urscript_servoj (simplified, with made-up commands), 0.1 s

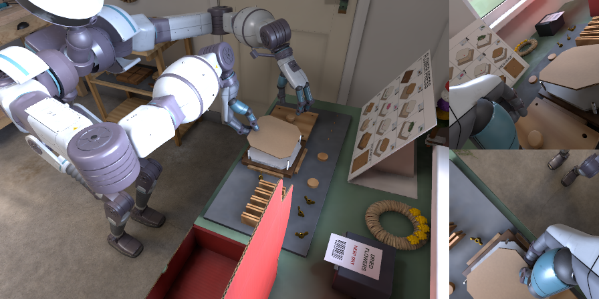R joints 128 19 -88 110 72 -87 -102, 716 121 124, 82 20 -53, -52 -11 -85, 0, tips 26 70 145, 30 87 155, 7 84 155. L joints 107 65 -64 108 74 -65 18, 770 304 99, -1 0 -100, -91 42 1, 62, tips 21 -17 153, 30 -99 155, 6 -99 154. Torso joints 278. Base. Camera 1015 -611 740, -38 64 -67, 89 45 -7
right: servoj([2.2399, 0.3258, -1.5310, 1.9199, 1.2647, -1.5240, -1.7718])
right: rq_move(255)
right: set_thumb([0.026, 0.070, 0.145])
right: set_index([0.030, 0.087, 0.155])
right: set_middle([0.007, 0.084, 0.155])
left: servoj([1.8686, 1.1321, -1.1156, 1.8903, 1.2993, -1.1408, 0.3131])
left: rq_move(122)
left: set_thumb([0.021, -0.017, 0.153])
left: set_index([0.030, -0.099, 0.155])
left: set_middle([0.006, -0.099, 0.154])
set_torso([0.278])
set_base([0.000, 0.000, 0.0000])

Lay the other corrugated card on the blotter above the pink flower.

right: servoj([2.2568, 0.2966, -1.5682, 1.9095, 1.2412, -1.5618, -1.7905])
right: set_thumb([0.025, 0.077, 0.141])
right: set_index([0.030, 0.079, 0.154])
right: set_middle([0.007, 0.079, 0.154])
left: set_index([0.030, -0.100, 0.155])
left: set_middle([0.006, -0.100, 0.154])
set_base([0.000, 0.000, -0.0003])
